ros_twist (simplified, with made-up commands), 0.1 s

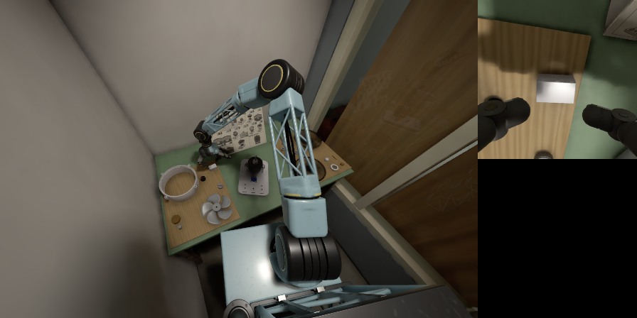R 672 264 862, 0 -3 -100, 35 -94 3, 51, tips 0 -39 165, 30 123 158, 0 35 163, -30 121 160. Base. Camera 15 191 1700, 61 -10 -78, -16 -99 0

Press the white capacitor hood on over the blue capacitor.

twist: {linear: {x: 0.000, y: 0.000, z: 0.000}, angular: {x: 0.00, y: 0.00, z: 0.00}}
gripper: {position: 0.053}
thumb: {thumb_x: 0.000, thumb_y: 0.004, thumb_z: -0.009}
index: {index_x: 0.000, index_y: 0.000, index_z: 0.000}
middle: {middle_x: 0.000, middle_y: 0.000, middle_z: 0.000}
ring: {ring_x: 0.000, ring_y: 0.000, ring_z: 0.000}
cmd_vel: {linear: {x: 0.000, y: 0.000}, angular: {z: 0.00}}
